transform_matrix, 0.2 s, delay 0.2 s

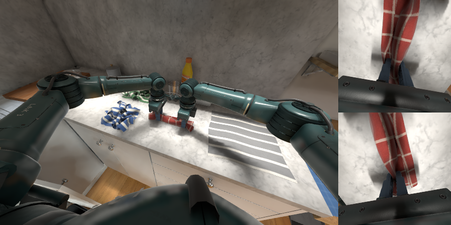R 505 23 931, 0 1 -100, 98 -18 0, 10. L 531 160 932, 1 0 -100, -99 16 -1, 19. Base. Head 12 42. Camera 111 17 1360, 73 15 -67, 21 -98 0
right matrix: 0.181 0.983 0.003 0.505 0.983 -0.181 0.010 0.023 0.010 0.001 -1.000 0.931; gripper: 0.010
left matrix: -0.161 -0.987 0.009 0.531 -0.987 0.161 0.004 0.160 -0.005 -0.008 -1.000 0.932; gripper: 0.019
base: 0.000 0.000 0.000
head: 0.209 0.733

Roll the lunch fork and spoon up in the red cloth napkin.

right matrix: 0.187 0.982 0.006 0.506 0.982 -0.187 0.007 0.023 0.008 0.005 -1.000 0.934; gripper: 0.008
left matrix: -0.166 -0.986 0.006 0.530 -0.986 0.166 0.005 0.161 -0.006 -0.005 -1.000 0.934; gripper: 0.016
base: 0.000 0.000 0.001
head: 0.211 0.733
